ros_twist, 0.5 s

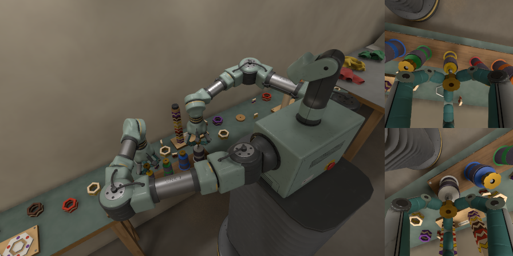R 389 185 142, 0 0 -100, 86 51 0, 25, tips 0 -21 132, 18 9 132, -18 9 132. L 387 445 141, 0 -1 -100, -65 76 0, 23, tips 0 22 131, 14 -9 132, -17 -11 132. Base. Camera -237 519 924, 65 -32 -69, -50 -86 -7

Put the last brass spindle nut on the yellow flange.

right_twist: {linear: {x: 0.001, y: -0.001, z: -0.030}, angular: {x: 0.00, y: 0.00, z: 0.00}}
right_gripper: {position: 0.010}
right_thumb: {thumb_x: 0.000, thumb_y: 0.000, thumb_z: 0.000}
right_index: {index_x: 0.000, index_y: 0.000, index_z: 0.000}
right_middle: {middle_x: 0.000, middle_y: 0.000, middle_z: 0.000}
left_twist: {linear: {x: 0.000, y: 0.001, z: -0.030}, angular: {x: 0.00, y: 0.00, z: 0.00}}
left_gripper: {position: 0.008}
left_thumb: {thumb_x: 0.000, thumb_y: 0.000, thumb_z: 0.000}
left_index: {index_x: 0.000, index_y: 0.000, index_z: 0.000}
left_middle: {middle_x: 0.000, middle_y: 0.000, middle_z: 0.000}
cmd_vel: {linear: {x: 0.000, y: 0.000}, angular: {z: 0.000}}
